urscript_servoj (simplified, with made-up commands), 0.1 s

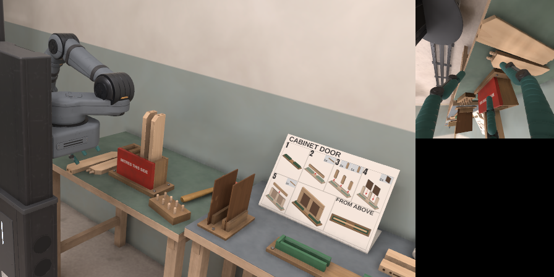R joints 32 -122 64 92 -40 65 115, 285 177 818, 32 -47 -82, 45 84 -30, 97. Torso joints 792. Base. Camera -655 -1073 1503, 77 54 -34, 60 -79 12
servoj([0.5554, -2.1333, 1.1250, 1.6087, -0.7024, 1.1340, 2.0006])
rq_move(62)
set_torso([0.792])
set_base([0.000, 0.000, 0.0000])

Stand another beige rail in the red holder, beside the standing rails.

servoj([0.5450, -2.1152, 1.0752, 1.7412, -0.6420, 0.8703, 2.0171])
set_torso([0.795])
